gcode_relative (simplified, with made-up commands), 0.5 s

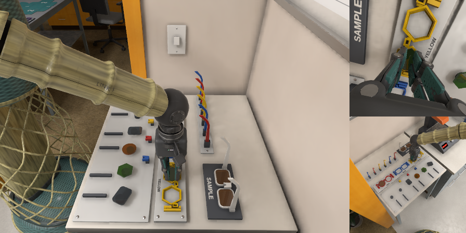R 835 -150 31, 1 0 -100, -94 -33 -1, 16. Base. Camera 990 -554 592, -26 72 -64, 94 34 0

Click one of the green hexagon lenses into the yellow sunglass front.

G91 G1 X-0.2 Y-0.5 Z18.1 A-0.1 B0.2 C0.0 S15.7
M100 (base) -0.2 0.0 0.0
